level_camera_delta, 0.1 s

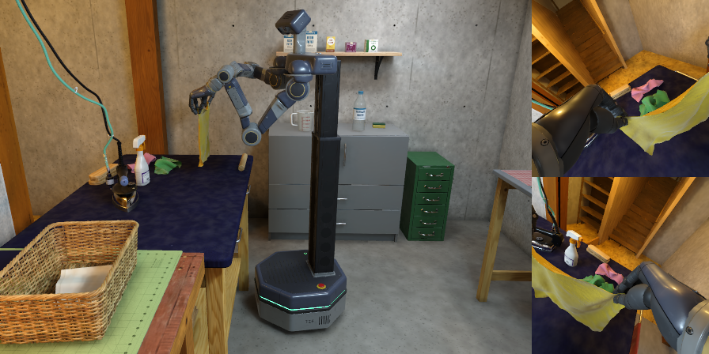R -308 326 2162, -18 95 -25, -98 -20 -8, 0, tips 13 40 126, 21 50 125, 4 49 127, -13 47 121, -27 49 109. L -317 319 1931, -17 96 23, 97 21 -14, 0, tips 15 -40 126, 21 -51 126, 4 -50 126, -13 -47 122, -27 -49 109. Base. Camera 1511, 0 32 95, 100 0 0

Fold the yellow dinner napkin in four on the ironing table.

R501497503504499500500t504521493i499489495m501493496r500500500 L500504502500502500500t502482493i499511496m500504498r500500500l500500500 B500500500
